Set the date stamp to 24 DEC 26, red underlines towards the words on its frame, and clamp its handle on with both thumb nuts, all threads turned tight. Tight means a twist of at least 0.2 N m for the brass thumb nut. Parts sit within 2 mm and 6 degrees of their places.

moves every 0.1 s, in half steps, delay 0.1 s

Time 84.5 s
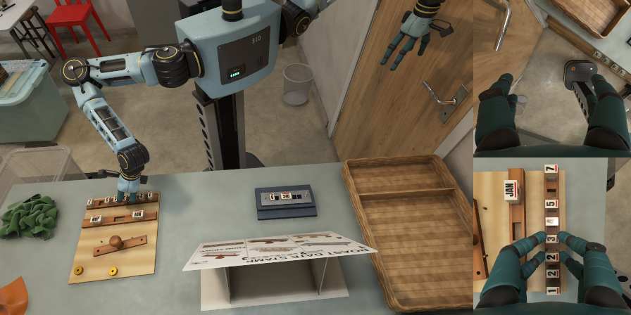C552 R395699365458591496490500599015t519485631i519515631m481517632r481482632e376621425 L625629445500600500417500444112t519566631i519434631m481434631r481566631e598586516

R538398492r500506498e501504497
R567400484500502500500m500494498r500507498
R598420475e506498408
R620444470m500493498e517490368
R635466470m500493497r500508497e531488345
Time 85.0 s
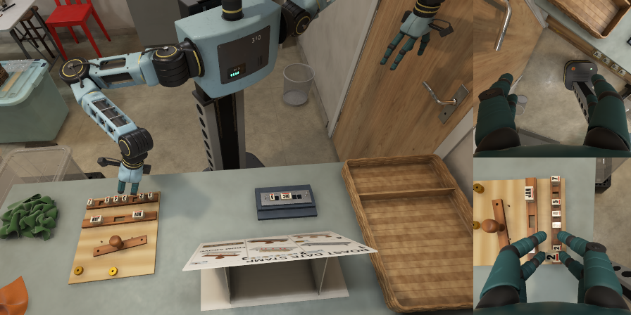C552 R408682362458591495490501600015t519485631i519515631m481517632r481483632e377620416 L625629445500600500417500444112t519566631i519434631m481434631r481566631e599585516

R643478473503502501500e548494335
R647488482
R648492490500502500500m500492497r500508497
R650498498r500508497
R650500505499502498500r500509497
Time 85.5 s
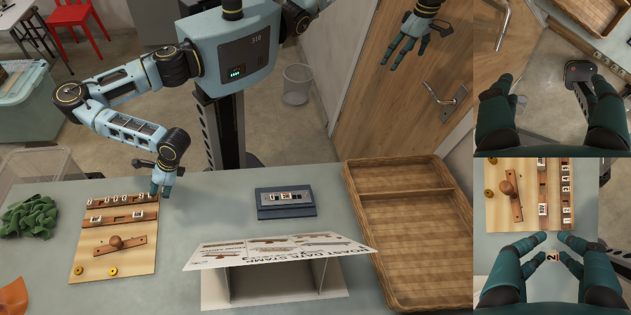C552 R436679357457590496491500600015t519485631i519515631m481517631r481483631e388618385 L625629445500600500417500444112t519566631i519434631m481434631r481566631e599585516

R650504509m500491497
R651506511501504497500e633482390 Le500502500
R651506511
R649506512
R649506512499502498500m500490497r500510497
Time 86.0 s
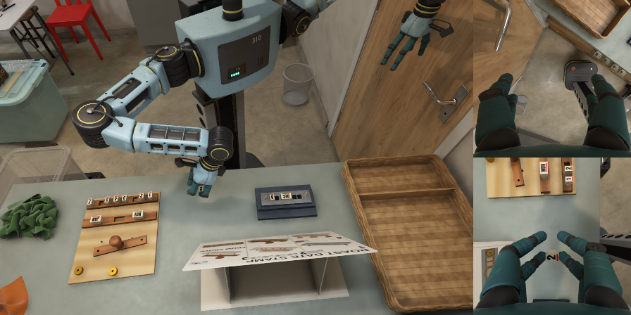C552 R465680358457590497493500600015t519485631i519515631m481517631r481483631e414616363 L625629445500600500417500444112t519566631i519434631m481434631r481566631e599586516

R649508512499502498500
R649508512
R649508512
R649508512499502498500m500489497
R649506512r500511497
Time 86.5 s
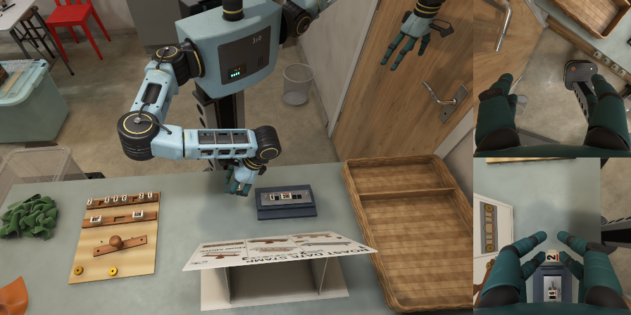C552 R494681360457590498494500600015t519485631i519515631m481517631r481483631e443616356 L626629445500600500417500444112t519566631i519434631m481434631r481566631e599586516

R644510511
R634518512m500489496r500511496
R604534509
R571550508498500496500m500488496r500512496
R537554504
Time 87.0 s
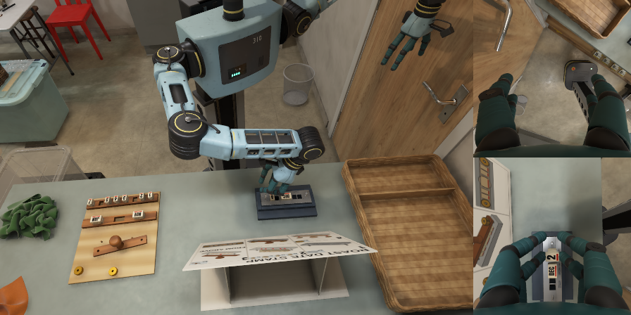C552 R518686361457590498495499600015t519485631i519515631m481517632r481483632e467620360 L626629445500600500417500444112t519566631i519434631m481434631r481566631e599586516

R514552503
R503536501
Rm500488495r500512495
Rm500487495
R498502501r500513495
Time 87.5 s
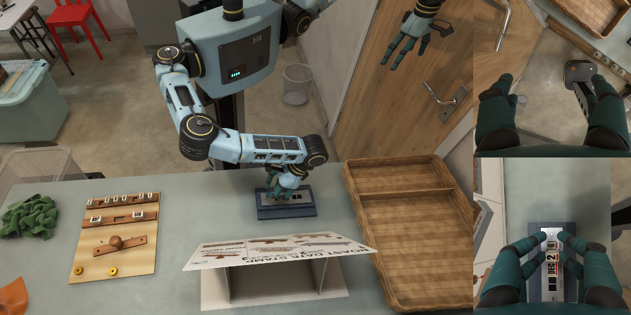C552 R520693362457590498495500600015t519485631i519515631m481517631r481483631e469624361 L626629445500600500417500444112t519566631i519434631m481434631r481566631e599586516

hold
Rm500487495
hold
hold
Rr500514495
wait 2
R496500500m500486494r500514494
R496502500500502500500
R496506500
R496510502r500515494
R498512501
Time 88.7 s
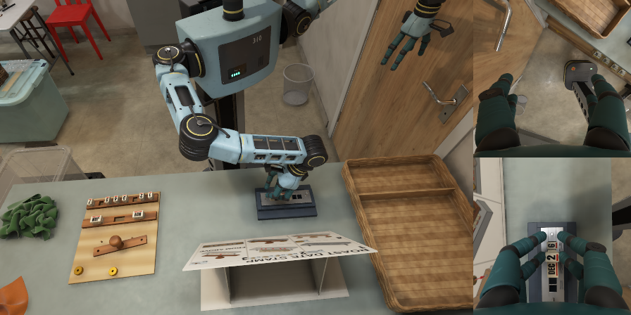C552 R520694362458591498495500600015t519485631i519515631m481516631r481483631e469624361 L626629445500600500417500444112t519566631i519434631m481434631r481566631e599586516

R498514501m500485494
R498514501
R496516502
R496516502
R497516499r500516494
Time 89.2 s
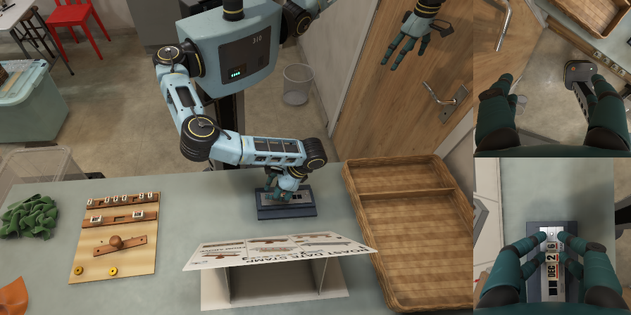C552 R520696362457590498496500600015t519485631i519515631m481516631r481483631e470626361 L626629445500600500417500444112t519566631i519434631m481434631r481566631e599586516

R497514499
R498514501
R496514502m500484494
hold
hold
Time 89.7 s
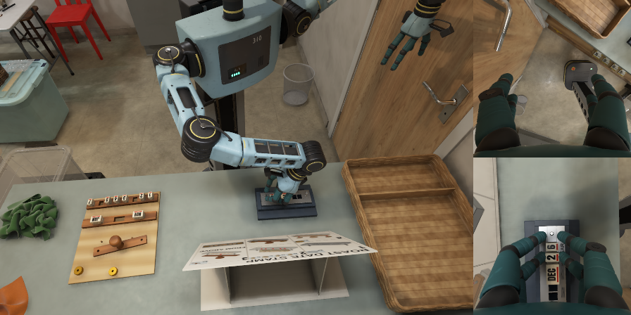C552 R520699362457590498496500600015t519485631i519515631m481516631r481484631e470627362 L626629445500600500417500444112t519566631i519434631m481434631r481566631e599586516

hold
Rt500495500i500505500m500488495r500512495
Rt500487500i500513500m500498496r500503497
Rm500500497r500501497
Rm500502497r500499497
R498498501m500503499r500497499
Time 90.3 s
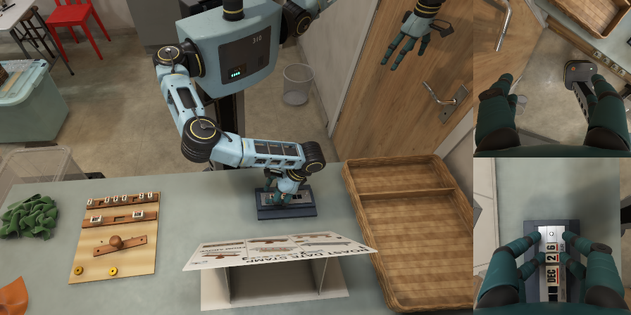C552 R520700362458591498496500600037t519473631i519526631m481518629r481483629e470627362 L626629445500600500417500444112t519566631i519434631m481434631r481566631e599586516

Rm500504500r500495500
Rm500506502r500493502
Rm500507502r500492502
R497496499t500501500i500499500m500505502r500495502
R496484500r500497501e499486498
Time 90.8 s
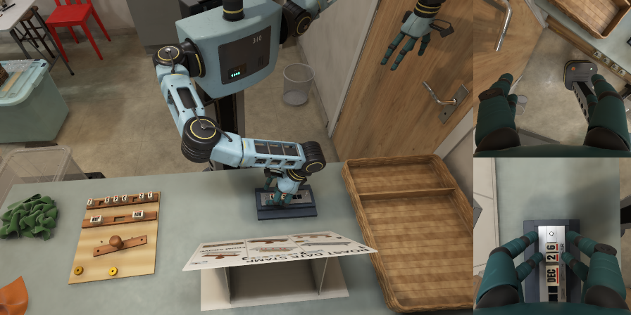C552 R520700362458591498496500600040t519472631i519528631m481525630r481475630e470627362 L626629445500600500417500444112t519566631i519434631m481434631r481566631e599586516

R494468501
R476448500
R455436496
R418438492
R389450490502498499500
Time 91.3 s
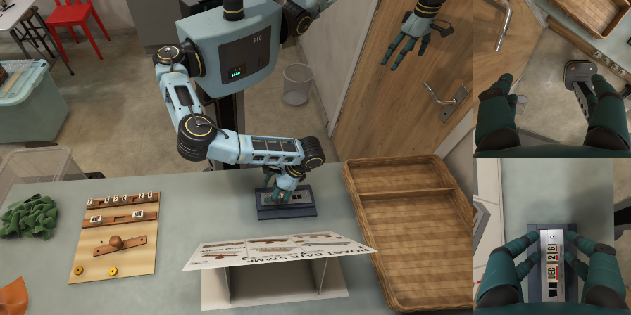C552 R517692361458591498495500600039t519472631i519527631m481527631r481473631e464621359 L626629445500600500417500444112t519566631i519434631m481434631r481566631e599586516

R366464488
R355476487
R351482488
R349486489501498502500
R348488487
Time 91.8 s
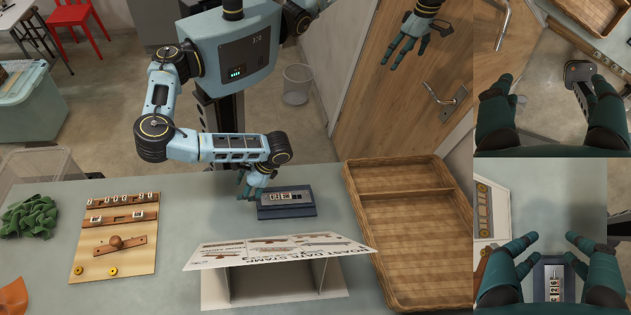C552 R491686359459591498494500600039t519473631i519527631m481527631r481473631e437617356 L626629445500600500417500444112t519566631i519434631m481434631r481566631e599586516

R348488487
R349488489
R350490491502498504500
R349492494
R349496498
